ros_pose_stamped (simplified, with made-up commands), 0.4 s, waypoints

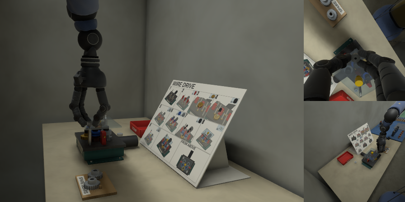R 523 -202 136, 0 0 -100, -70 71 0, 14, tips 0 -19 177, 15 18 178, -15 18 177. Camera 341 -1029 323, 44 89 -14, 90 -44 3
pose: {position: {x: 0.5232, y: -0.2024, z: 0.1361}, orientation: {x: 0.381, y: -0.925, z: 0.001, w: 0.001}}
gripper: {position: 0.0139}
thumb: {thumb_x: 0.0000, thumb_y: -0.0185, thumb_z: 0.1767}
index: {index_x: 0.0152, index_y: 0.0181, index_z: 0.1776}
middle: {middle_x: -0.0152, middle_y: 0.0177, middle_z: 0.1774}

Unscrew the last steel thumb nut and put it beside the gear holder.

pose: {position: {x: 0.5232, y: -0.1998, z: 0.1373}, orientation: {x: 0.709, y: -0.706, z: 0.000, w: 0.001}}
gripper: {position: 0.0005}
thumb: {thumb_x: 0.0000, thumb_y: -0.0058, thumb_z: 0.1718}
index: {index_x: 0.0152, index_y: 0.0109, index_z: 0.1753}
middle: {middle_x: -0.0152, middle_y: 0.0109, middle_z: 0.1752}
